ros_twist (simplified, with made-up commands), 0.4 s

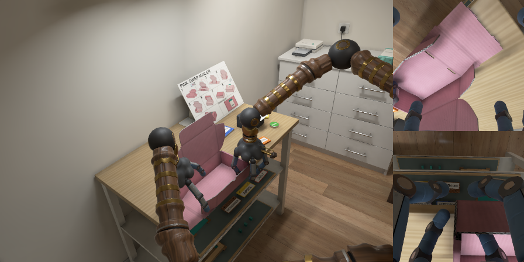R 701 -120 822, 0 0 -100, 69 72 0, 46, tips 0 -32 178, 32 0 178, 0 33 178, -33 0 178. L 767 217 928, 3 -21 -98, 1 98 -20, 195, tips 0 110 179, 110 0 179, 0 -110 179, -110 0 179. Base. Camera 172 698 1683, 60 -59 -54, -74 -67 -10

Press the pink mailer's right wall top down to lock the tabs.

right_twist: {linear: {x: 0.005, y: 0.001, z: 0.030}, angular: {x: 0.00, y: 0.00, z: 0.00}}
right_gripper: {position: 0.066}
right_thumb: {thumb_x: 0.000, thumb_y: -0.031, thumb_z: 0.001}
right_index: {index_x: 0.033, index_y: 0.000, index_z: 0.000}
right_middle: {middle_x: -0.001, middle_y: 0.029, middle_z: 0.003}
right_ring: {ring_x: -0.032, ring_y: 0.000, ring_z: 0.002}
left_twist: {linear: {x: 0.000, y: 0.000, z: 0.000}, angular: {x: 0.00, y: 0.00, z: 0.00}}
left_gripper: {position: 0.195}
left_thumb: {thumb_x: 0.000, thumb_y: 0.000, thumb_z: 0.000}
left_index: {index_x: 0.000, index_y: 0.000, index_z: 0.000}
left_middle: {middle_x: 0.000, middle_y: 0.000, middle_z: 0.000}
left_ring: {ring_x: 0.000, ring_y: 0.000, ring_z: 0.000}
cmd_vel: {linear: {x: 0.000, y: 0.000}, angular: {z: 0.000}}
